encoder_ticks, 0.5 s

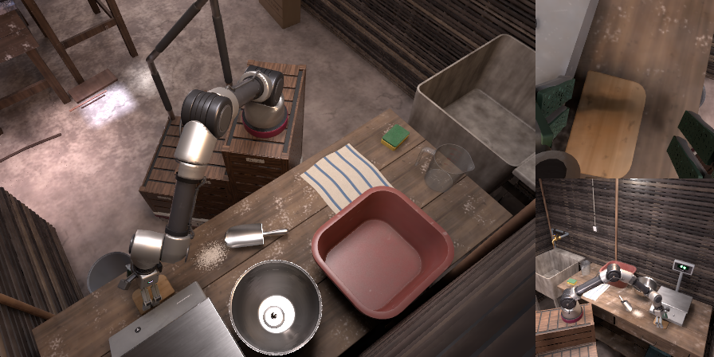R joints 100 50 82 -24 32 -127, 10 -803 47, -27 -27 -92, -70 71 -1, 108. Camera 506 -1032 1233, -13 49 -86, 98 18 -5
3191,2613,2977,1776,2411,607,108

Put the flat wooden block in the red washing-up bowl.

3190,2621,2991,1761,2390,627,108
